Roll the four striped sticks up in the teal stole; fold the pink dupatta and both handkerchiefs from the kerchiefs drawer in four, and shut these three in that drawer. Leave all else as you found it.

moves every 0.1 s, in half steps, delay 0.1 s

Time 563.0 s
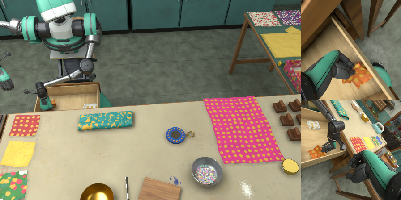C549 R277825565500600499566500425023t515528624i521565625m504566625r488566622l472568609e226763657 L323878566493582556491443582000t515463625i522449626m504449626r487453621l473451609e398814603

L504508477484500499500
L503508479484500499500
L503506479484500499500
L501506482484500499500
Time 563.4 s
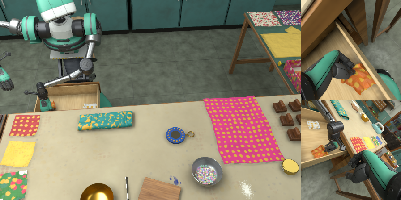C549 R277825565500600500566500425023t515528624i521565625m504566625r488566622l472568609e226763657 L324881561494589546491454588000t515463625i522449626m504449626r487453621l473451609e399813602

L501504484486500498500
L502504486486500498500
L502502489489500498500
L501502494492500499500
